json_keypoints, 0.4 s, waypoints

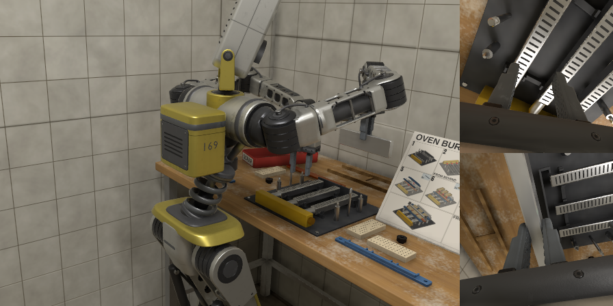R 527 -124 224, 0 0 -100, -100 0 0, 16. L 359 -4 100, 0 0 -100, 31 -95 0, 42. Base. Camera -728 -1009 602, 59 75 -29, 79 -61 3
{"right": {"points": [527.1, -123.2, 344.2, 544.6, -123.6, 224.2, 508.9, -123.6, 224.3]}, "left": {"points": [358.5, -4.0, 219.6, 368.5, -33.8, 99.7, 349.4, 25.6, 99.5]}, "base": [0.0, 0.0, 0.000]}

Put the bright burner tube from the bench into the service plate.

{"right": {"points": [496.7, -65.5, 219.9, 506.3, -65.6, 99.9, 486.3, -65.6, 99.9]}, "left": {"points": [347.4, 86.0, 265.3, 368.9, 63.6, 145.3, 324.9, 107.8, 145.4]}}
